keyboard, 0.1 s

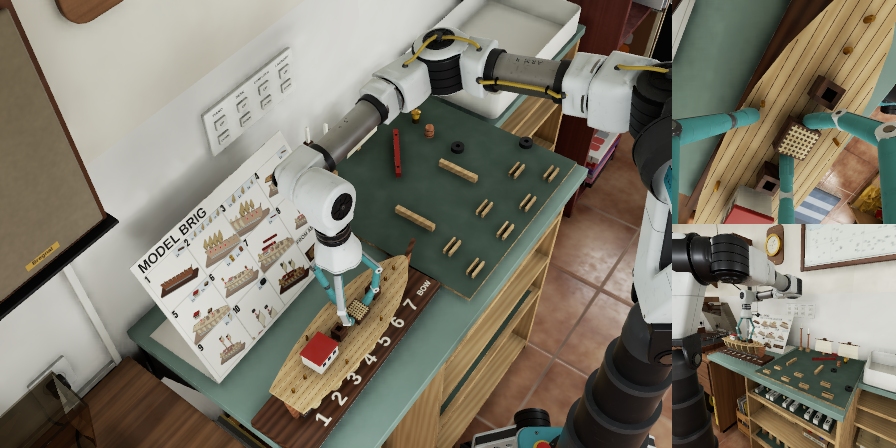R -38 1167 779, 10 99 -6, 80 -11 -58, 47, tips 0 -34 199, 22 16 198, -22 16 198. Base. Camera 2112, -4 76 64, 100 6 0

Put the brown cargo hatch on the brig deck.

> x13 index 1 0 0 middle -1 0 1
